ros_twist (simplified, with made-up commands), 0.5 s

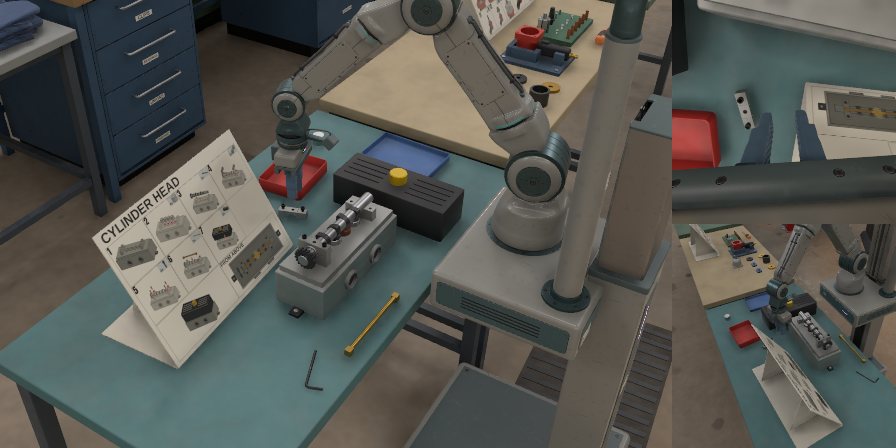R 554 148 133, 0 0 -100, -27 96 0, 22. Camera -289 1296 1144, 43 -66 -61, -84 -54 0

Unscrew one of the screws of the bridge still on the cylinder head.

twist: {linear: {x: -0.107, y: 0.123, z: 0.063}, angular: {x: 0.00, y: 0.00, z: -2.08}}
gripper: {position: 0.022}
